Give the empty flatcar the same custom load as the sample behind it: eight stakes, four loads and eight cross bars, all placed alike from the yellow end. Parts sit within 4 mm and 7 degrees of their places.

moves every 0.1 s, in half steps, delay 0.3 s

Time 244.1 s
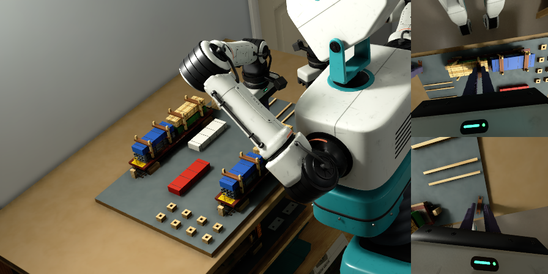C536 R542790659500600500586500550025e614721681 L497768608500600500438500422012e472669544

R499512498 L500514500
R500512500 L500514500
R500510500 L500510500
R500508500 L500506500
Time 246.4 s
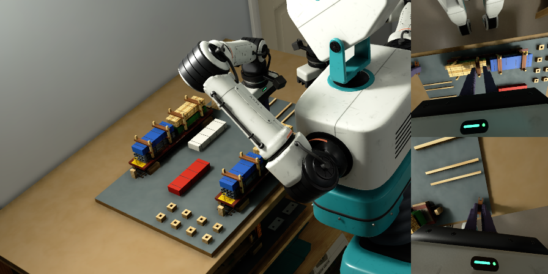C536 R541787659499600500586500551012e614721681 L496764607500600500438500422021e472669543

R444436439499482498500 L432486425500500500540
R441448438500482500500 L430498426498500501540
R441464438500480500500e403466500 L433500427498500501540
R442482435498480501500e405470490 L432500425498500501521
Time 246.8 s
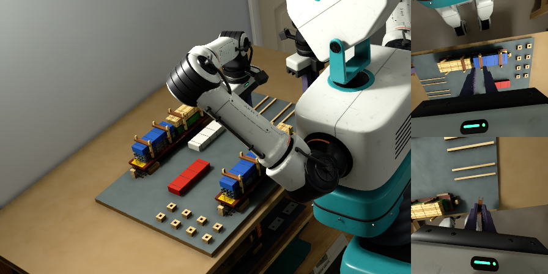C536 R533772649500600500581500559012e601715684 L484754594500600501438501422026e467665526

R442494435498482501500 L432500425
R444502439498482501500 L433500427
R449504445498484501500 L434500428
R461506459501488502500 L438500433
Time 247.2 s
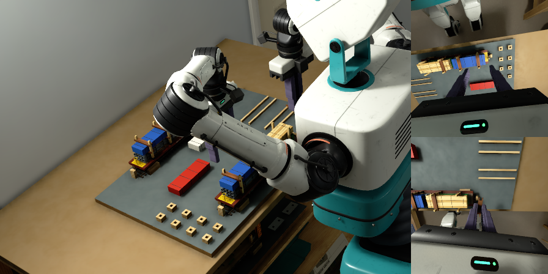C536 R520765635501600500571499570012e579708684 L469754578500600501438501422064e461669507

R476506474501492502500 L445500441e488540438
R489506488 L463500458
R495506496 L480500479
L492500493
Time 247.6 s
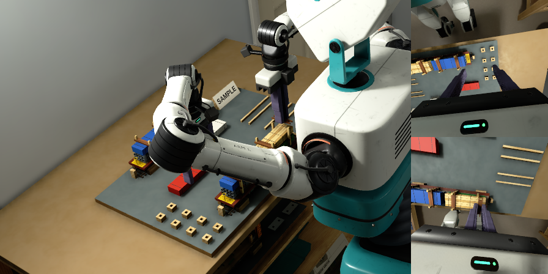C536 R510766625500600501563499577012e561706680 L455754562500600501438501422080e458676489

hold
hold
R500502500500498500500
R501504502
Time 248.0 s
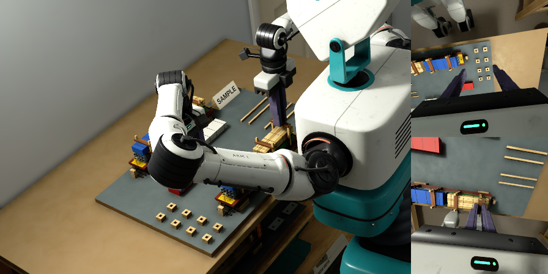C536 R509767624500600500563500578012e559706679 L451754558500600500438500422080e457680483

R501508502
R500508500
R500510500
R500514500
R500516500
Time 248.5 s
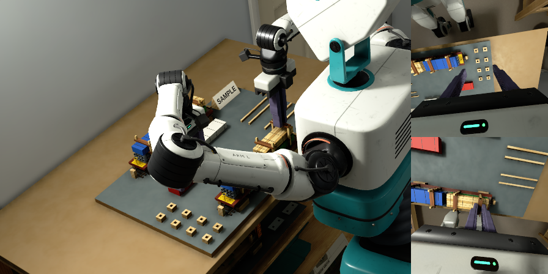C536 R509768624500600500562500579012e559707679 L451754558500600500438500422080e457680483

R500514500
R500510500
R500506500
hold
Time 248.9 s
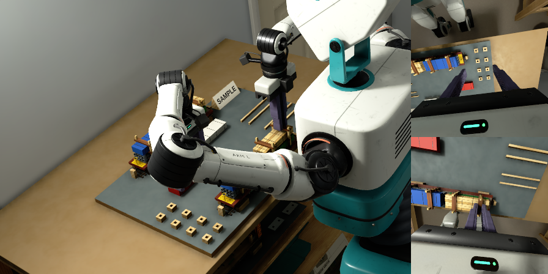C536 R509771624500600500562500578012e559708680 L451754558500600500438500422080e457680484

hold
R500500500
hold
R500500500500500500510
R500500500500500500509
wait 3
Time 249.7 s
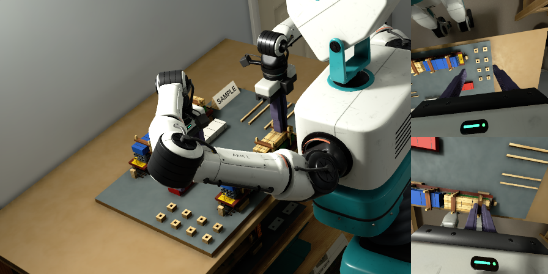C536 R509772624500600500562500578012e559709680 L451754558500600500438500422080e457680484

hold
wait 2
R500490500
R500478500
R504456507
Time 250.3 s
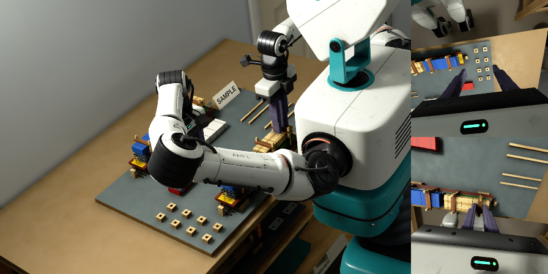C536 R509772624500600500562500578021e559709680 L451754558500600500438500422080e457680484

R509438518
R520432539
R532438558500500500540
R539458572499500498540
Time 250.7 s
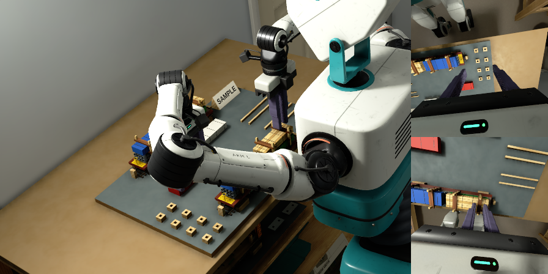C536 R510767624500600500562500579021e560707680 L451754558500600500438500422080e457680484

R541478576499500498540
R539494572500500500540
R534500561502500499528
R523500540e539502502
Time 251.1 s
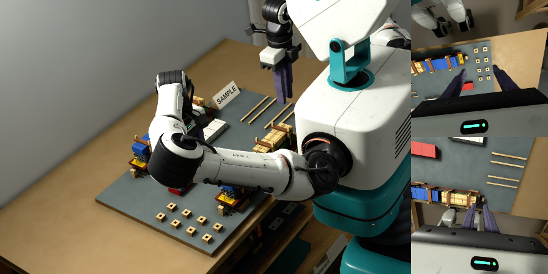C536 R516754636500600500562500579031e572704683 L451754558500600500438500422080e457680483

R510500520
R502500508
hold
hold
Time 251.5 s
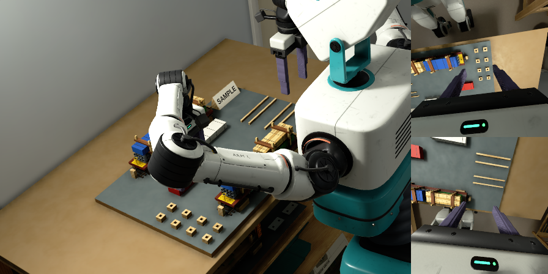C536 R523754648500600500562501579080e586707684 L451754558500600500438500422080e457680483

hold
hold
hold
hold
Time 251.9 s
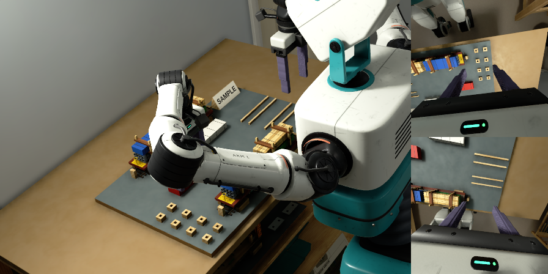C536 R523754650500600500562500579080e587707684 L451754558500600500438500422080e457680483

hold
hold
hold
hold
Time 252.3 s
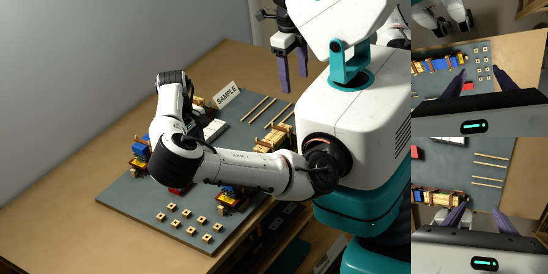C536 R523754650500600500562500579080e586707684 L451754558500600500438500422080e457680484

hold
hold
hold
hold
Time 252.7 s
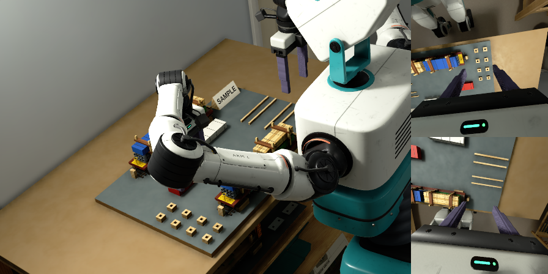C536 R523754650500600500562500579080e586707684 L451754558500600500438500422080e457680484

done
